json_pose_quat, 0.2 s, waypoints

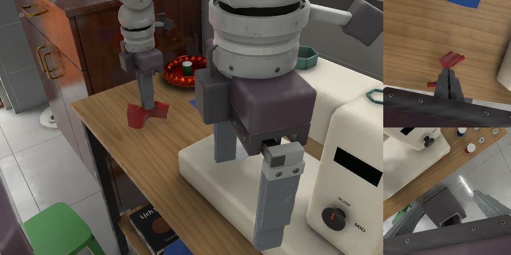R 359 -298 273, 0 0 -100, -38 -93 0, 110. L 487 158 99, 0 1 -100, -5 -100 -1, 2. Camera 180 -468 536, 45 66 -60, 81 -59 -4
{"right": {"position": [0.359, -0.298, 0.273], "rotation": [0.001, 0.981, -0.192, -0.002], "gripper": 0.110}, "left": {"position": [0.487, 0.158, 0.099], "rotation": [0.003, -1.000, 0.025, 0.000], "gripper": 0.002}}

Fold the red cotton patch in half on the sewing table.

{"right": {"rotation": [0.002, 0.982, -0.188, -0.002]}, "left": {"position": [0.488, 0.158, 0.099], "rotation": [0.003, -1.000, 0.028, 0.001], "gripper": 0.000}}
